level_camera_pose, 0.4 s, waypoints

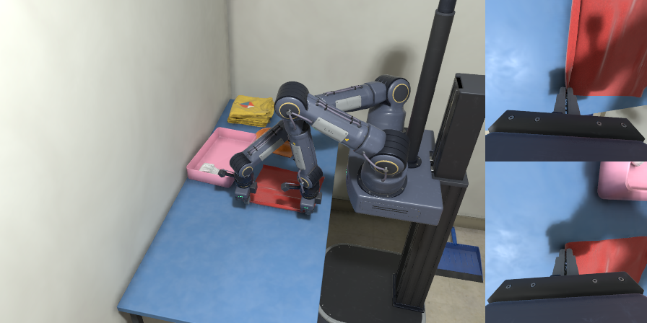R -18 1138 1253, 6 97 24, 27 -24 93, 2. L 215 1139 1187, 7 97 24, 26 -25 93, 2. Base. Camera 1159, -2 60 80, 100 3 0
R495784563506597524527476593002 L554785547507597524526475593002 B500500500

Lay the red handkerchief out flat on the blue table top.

R494784559504599515527484595030 L553785543505599515527484595030 B500499500
